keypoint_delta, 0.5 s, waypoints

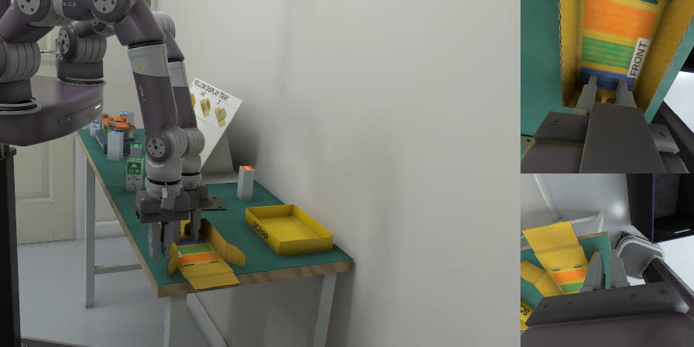R -152 500 983, -1 100 1, -90 -1 -43, 13. L -122 552 1174, 6 99 -11, -90 0 -43, 35. Base. Camera 1367, 3 31 95, 99 -10 0

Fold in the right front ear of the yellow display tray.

R503525500496500499504500503 L500507501500500499500500499 B501500501
